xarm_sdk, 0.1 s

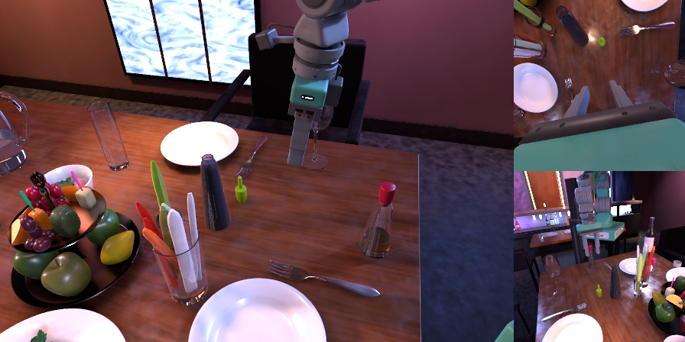R 196 -477 926, 10 -10 -99, -64 -77 2, 46. Camera 475 -40 1289, -32 -71 -62, -89 45 -5
arm.set_servo_cartesian([195.7, -477.4, 926.2, 179.1, -8.1, -39.3])
arm.set_gripper_position(357)

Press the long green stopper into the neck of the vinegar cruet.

arm.set_servo_cartesian([217.6, -508.6, 911.1, 179.7, -9.5, -29.9])
